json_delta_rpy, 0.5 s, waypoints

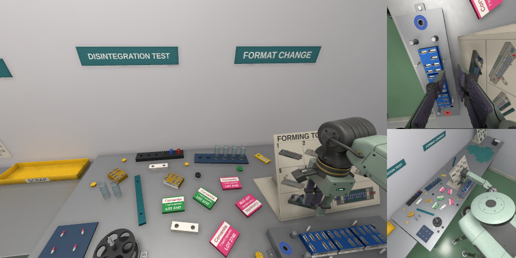R 583 -295 124, 1 -13 -99, 99 11 0, 24. Base. Camera 246 15 541, 86 14 -49, 16 -99 0

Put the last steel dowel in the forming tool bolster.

{"arm": {"position": {"x": 34.7, "y": 181.1, "z": -0.5}, "rotation": {"roll": 0.4, "pitch": 0.0, "yaw": 32.0}}, "base": {"forward": 0.0, "left": 0.2, "turn_left": 0.0}}
